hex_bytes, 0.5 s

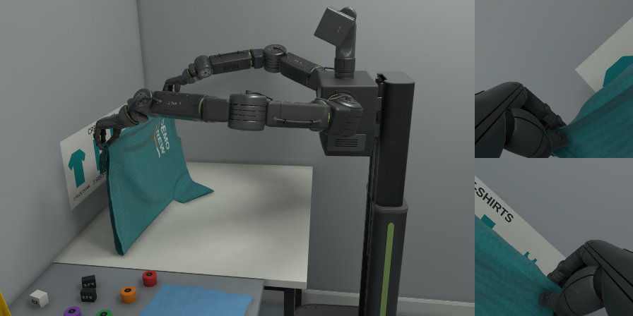R -296 413 1881, -35 93 6, -92 -36 16, 0, tips 14 31 104, 18 45 106, 7 45 106, -11 39 102, -23 40 91. L -400 414 1284, -35 93 6, 92 36 -16, 0, tips 14 -34 103, 19 -46 107, 5 -45 106, -11 -39 102, -24 -40 92. Base. Camera 775, -1 34 94, 100 3 0

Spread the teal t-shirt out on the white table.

8349CB5466467F47FAFFF8008008008008008008008008008008008008008008007C963454D9B77F6808FEC800800800800800800800800800800800800800800800800800800
